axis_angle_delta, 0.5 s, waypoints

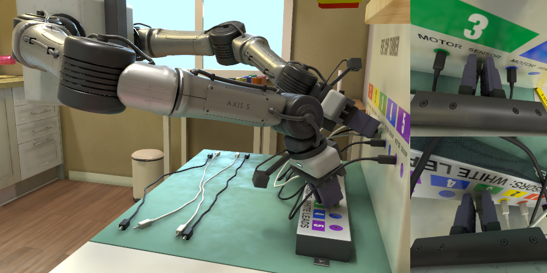R 668 -273 61, 39 25 -89, -54 84 0, 14. L 743 -154 170, 88 -13 -46, -3 -98 20, 11. Base. Camera 628 -980 323, -26 94 -22, 96 27 1

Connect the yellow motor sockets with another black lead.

right position: -0.4 -0.3 2.0; rotation: -0.75 0.66 0.09 0.1; gripper: 2.0
left position: -1.2 0.2 1.3; rotation: 0.25 -0.82 0.52 0.4; gripper: 2.0
base: 0.0 0.0 0.0
